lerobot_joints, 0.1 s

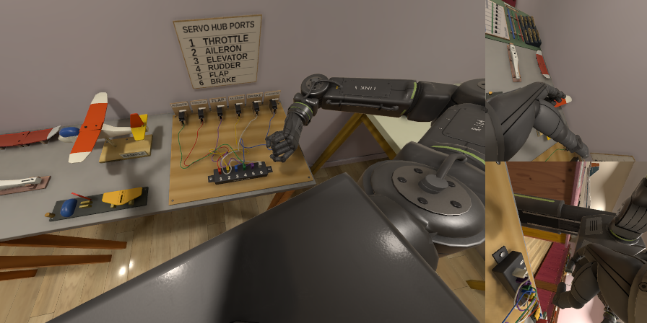R joints 75 85 -93 121 -27 76 18, 302 -196 114, 17 83 -53, -94 29 15, 16, tips 14 19 91, 14 60 91, 5 36 63, -8 34 56, -18 33 50. L joints -12 106 42 140 -111 60 -12, 460 210 361, 68 -69 -25, -56 -71 43, 81, tips 13 10 103, 18 -89 104, 3 -89 105, -11 -90 102, -24 -88 86. Torso joints 703. Base. Head -26 60. Camera 112 -29 490, 45 -21 -87, -43 -90 0
{"right_j1.pos": 75.2, "right_j2.pos": 84.6, "right_j3.pos": -92.6, "right_j4.pos": 121.0, "right_j5.pos": -27.4, "right_j6.pos": 75.6, "right_j7.pos": 17.5, "right_grip.pos": 20, "right_thumb_x.pos": 14.3, "right_thumb_y.pos": 19.3, "right_thumb_z.pos": 90.7, "right_index_x.pos": 14.4, "right_index_y.pos": 59.7, "right_index_z.pos": 91.1, "right_middle_x.pos": 5.2, "right_middle_y.pos": 36.3, "right_middle_z.pos": 62.7, "right_ring_x.pos": -8.4, "right_ring_y.pos": 34.1, "right_ring_z.pos": 55.7, "right_little_x.pos": -17.9, "right_little_y.pos": 33.2, "right_little_z.pos": 50.2, "left_j1.pos": -12.3, "left_j2.pos": 106.4, "left_j3.pos": 42.5, "left_j4.pos": 140.5, "left_j5.pos": -110.9, "left_j6.pos": 59.5, "left_j7.pos": -12.4, "left_grip.pos": 100, "left_thumb_x.pos": 12.6, "left_thumb_y.pos": 10.3, "left_thumb_z.pos": 103.3, "left_index_x.pos": 17.8, "left_index_y.pos": -89.0, "left_index_z.pos": 104.3, "left_middle_x.pos": 3.3, "left_middle_y.pos": -89.5, "left_middle_z.pos": 105.3, "left_ring_x.pos": -10.6, "left_ring_y.pos": -90.1, "left_ring_z.pos": 102.1, "left_little_x.pos": -23.7, "left_little_y.pos": -87.9, "left_little_z.pos": 85.7, "t1.pos": 703.4, "forward.pos": 0.0, "left.pos": 0.0, "turn_left.pos": 0.0, "pan.pos": -25.6, "tilt.pos": 60.3}

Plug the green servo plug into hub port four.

{"right_j1.pos": 76.0, "right_j2.pos": 85.9, "right_j3.pos": -91.5, "right_j4.pos": 121.4, "right_j5.pos": -26.4, "right_j6.pos": 77.4, "right_j7.pos": 18.6, "right_grip.pos": 21, "right_thumb_x.pos": 14.4, "right_thumb_y.pos": 18.6, "right_thumb_z.pos": 90.7, "right_index_x.pos": 14.5, "right_index_y.pos": 59.6, "right_index_z.pos": 91.0, "right_middle_x.pos": 5.2, "right_middle_y.pos": 36.2, "right_middle_z.pos": 62.6, "right_ring_x.pos": -8.4, "right_ring_y.pos": 34.1, "right_ring_z.pos": 55.8, "right_little_x.pos": -17.2, "right_little_y.pos": 33.4, "right_little_z.pos": 49.4, "left_j1.pos": -12.3, "left_j2.pos": 106.4, "left_j3.pos": 42.5, "left_j4.pos": 140.4, "left_j5.pos": -110.9, "left_j6.pos": 59.5, "left_j7.pos": -12.3, "left_grip.pos": 100, "left_thumb_x.pos": 12.6, "left_thumb_y.pos": 10.3, "left_thumb_z.pos": 103.3, "left_index_x.pos": 17.8, "left_index_y.pos": -89.0, "left_index_z.pos": 104.3, "left_middle_x.pos": 3.3, "left_middle_y.pos": -89.5, "left_middle_z.pos": 105.3, "left_ring_x.pos": -10.6, "left_ring_y.pos": -90.1, "left_ring_z.pos": 102.1, "left_little_x.pos": -23.7, "left_little_y.pos": -87.9, "left_little_z.pos": 85.7, "t1.pos": 703.4, "forward.pos": 0.1, "left.pos": -0.1, "turn_left.pos": 0.0, "pan.pos": -25.5, "tilt.pos": 60.2}
